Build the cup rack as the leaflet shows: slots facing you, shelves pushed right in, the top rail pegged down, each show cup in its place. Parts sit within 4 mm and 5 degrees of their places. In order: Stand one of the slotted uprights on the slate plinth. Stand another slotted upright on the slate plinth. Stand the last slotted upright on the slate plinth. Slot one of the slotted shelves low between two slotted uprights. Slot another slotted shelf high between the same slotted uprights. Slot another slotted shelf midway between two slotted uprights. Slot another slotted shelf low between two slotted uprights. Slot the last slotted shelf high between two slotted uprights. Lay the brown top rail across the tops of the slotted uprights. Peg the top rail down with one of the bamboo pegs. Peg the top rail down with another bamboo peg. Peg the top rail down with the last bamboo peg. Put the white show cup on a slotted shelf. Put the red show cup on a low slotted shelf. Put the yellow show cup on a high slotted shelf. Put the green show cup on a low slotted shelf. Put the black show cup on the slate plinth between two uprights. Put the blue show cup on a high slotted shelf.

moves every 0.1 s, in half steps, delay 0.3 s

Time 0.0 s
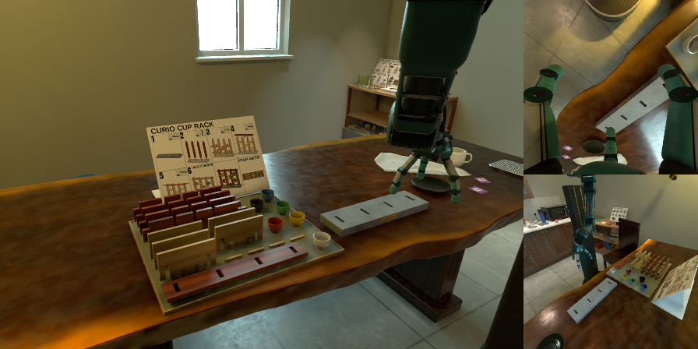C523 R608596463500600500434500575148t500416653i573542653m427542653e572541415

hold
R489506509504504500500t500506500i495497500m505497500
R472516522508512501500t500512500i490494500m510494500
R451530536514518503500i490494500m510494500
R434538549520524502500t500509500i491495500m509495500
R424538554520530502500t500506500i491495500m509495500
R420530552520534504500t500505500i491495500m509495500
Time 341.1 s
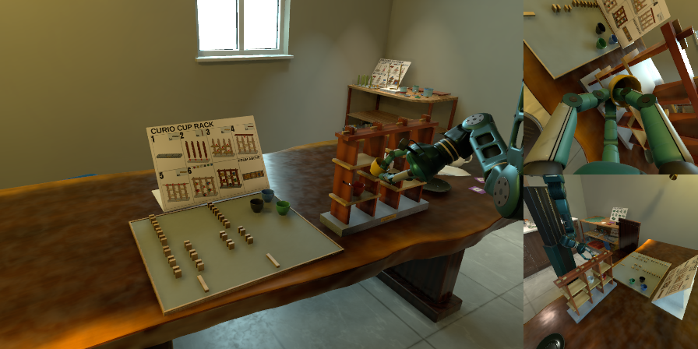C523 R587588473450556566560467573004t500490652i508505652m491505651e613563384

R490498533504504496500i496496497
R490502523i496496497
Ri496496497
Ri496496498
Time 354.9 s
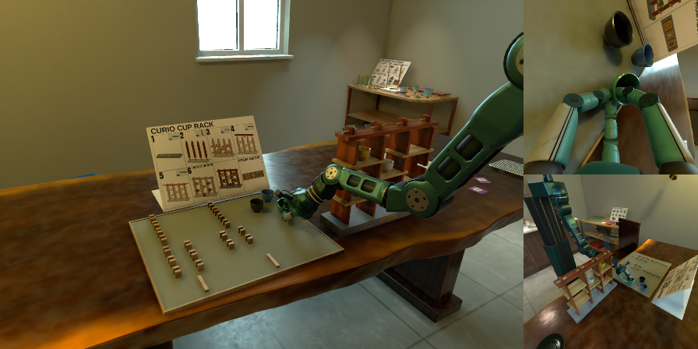C523 R523642510464564568561462569003t500491652i510506652m492505651e595586431

R503440492
R511456459504502502500
R523482426506502502500
R531496433502500500500
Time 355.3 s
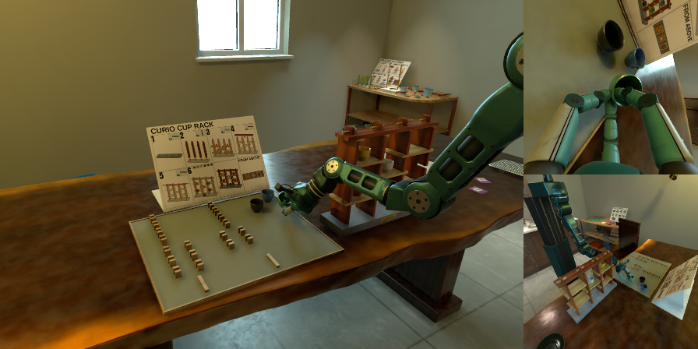C523 R523633509464564568561462569002t500492652i510506652m492505651e596587430

R535500461496500498500
R521502486494500498500
hold
hold
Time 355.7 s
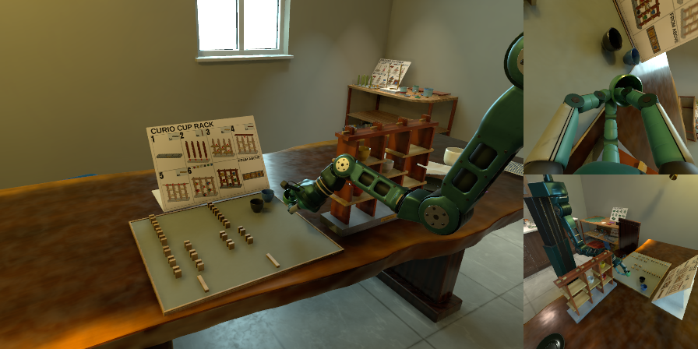C523 R528629497464563569562461568002t500492652i510506652m492504651e603592419

hold
Rm502498499 B499500500
R502500500 B493500500
B480500500
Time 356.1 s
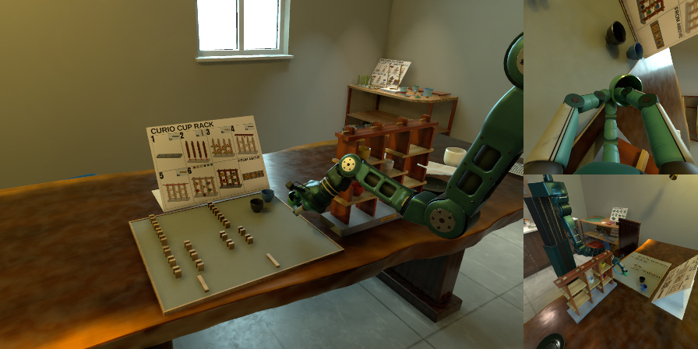C523 R530629496464565567561462569002t500492652i510506652m492504651e604592419

Ri496498498m501498499 B466500498
Ri496498498m501498499 B454500495
Ri496499498m501498499 B445501495
Rm502498499 B440501496
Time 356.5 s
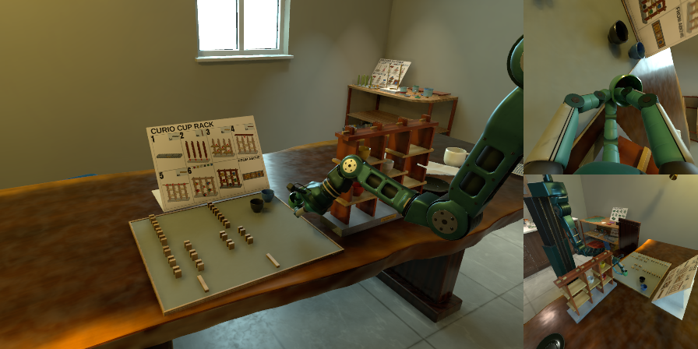C523 R533630493464565567561462570003t500492652i510506652m492505651e609592414

B438501498
B441501500
B447501500
B456500501
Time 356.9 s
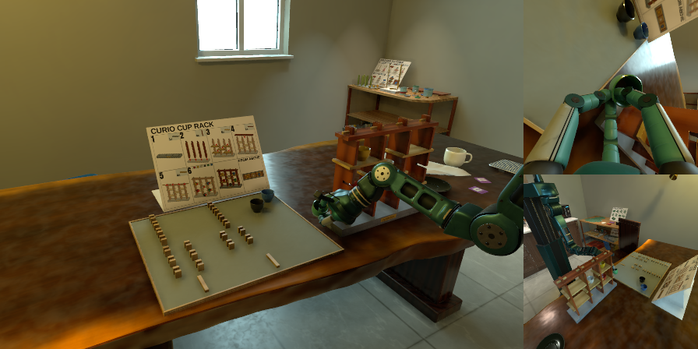C523 R553629477464564568561462569003t500492652i510506652m492505651e629592398

B467500501
B481500500
hold
R494504504
